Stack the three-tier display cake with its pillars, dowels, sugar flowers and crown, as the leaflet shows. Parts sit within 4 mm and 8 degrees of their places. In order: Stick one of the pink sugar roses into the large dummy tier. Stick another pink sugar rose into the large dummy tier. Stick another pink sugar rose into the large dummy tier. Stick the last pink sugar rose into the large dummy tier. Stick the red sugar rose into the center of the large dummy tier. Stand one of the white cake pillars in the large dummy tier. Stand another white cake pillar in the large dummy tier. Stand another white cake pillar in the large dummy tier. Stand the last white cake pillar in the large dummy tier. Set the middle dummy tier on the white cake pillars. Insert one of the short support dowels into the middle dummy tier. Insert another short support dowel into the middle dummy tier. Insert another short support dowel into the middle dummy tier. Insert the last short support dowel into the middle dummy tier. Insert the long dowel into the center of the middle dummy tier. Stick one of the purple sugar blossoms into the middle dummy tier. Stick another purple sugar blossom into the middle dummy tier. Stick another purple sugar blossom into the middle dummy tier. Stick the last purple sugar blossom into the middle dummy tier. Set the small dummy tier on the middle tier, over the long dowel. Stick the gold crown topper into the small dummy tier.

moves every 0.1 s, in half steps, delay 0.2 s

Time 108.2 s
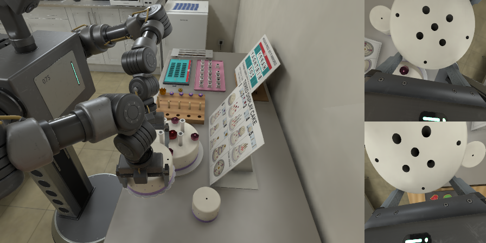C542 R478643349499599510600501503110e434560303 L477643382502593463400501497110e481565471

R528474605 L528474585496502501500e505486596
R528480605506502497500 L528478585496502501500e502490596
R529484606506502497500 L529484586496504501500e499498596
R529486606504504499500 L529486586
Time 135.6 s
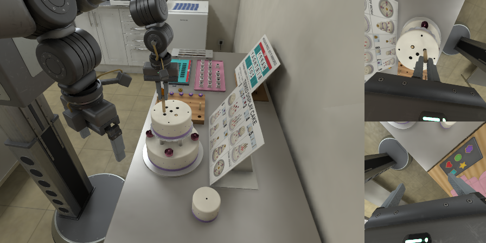C542 R458595338500600500581500442110e418510294 L487616415500600500400500506011e482525472

hold
L500510497
L500520500
L501528501
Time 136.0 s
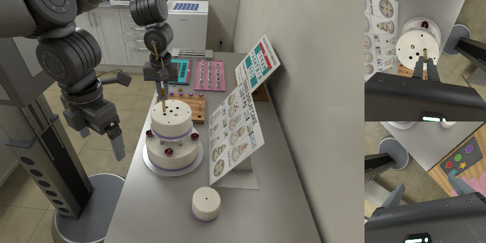C542 R458595338500600500581500442110e418510294 L487617414500600500400500506011e482525472

L501532501
L500546500
L500562500
L500566500
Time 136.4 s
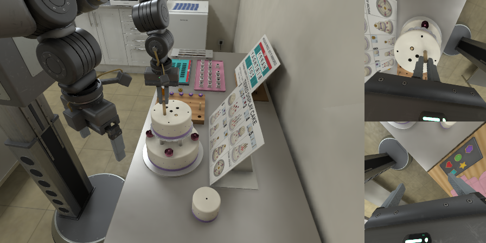C542 R458595338500600500581500442110e418510293 L487623414500600500400500506011e483530471

L500560500
L500538500
hold
hold
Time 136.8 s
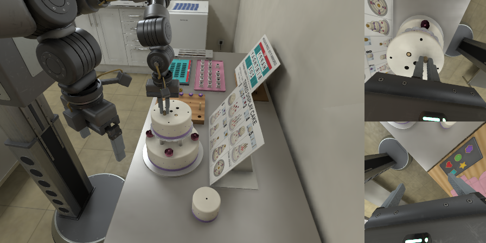C542 R458595338500600500581500442110e418510293 L487634414500600500400500506011e485538469

hold
L500498500500500500513
hold
L500500500
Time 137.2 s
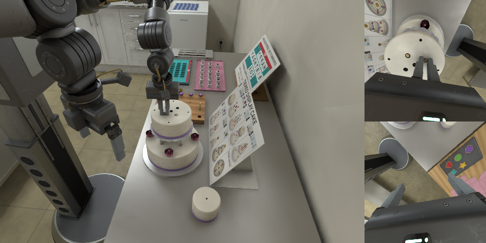C542 R457595338500600500581500442110e418510294 L487634414500600500400500506011e485538469

hold
hold
hold
L499488501
L500470500
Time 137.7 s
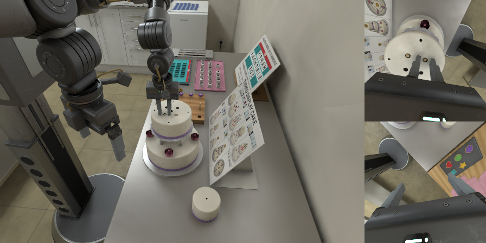C542 R458595338500600500581500442110e418510294 L487634414500600500400500506024e485538469

L500458511e496462516
L500456528
L498470558
L500488588
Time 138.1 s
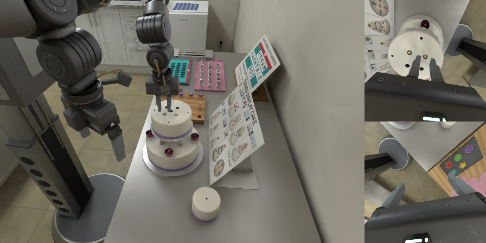C542 R458596338500600500581500442110e418510294 L487628416500600500400500506024e484533472

L502506610
L502520619
L501530620e504512609
L498536617e498516606
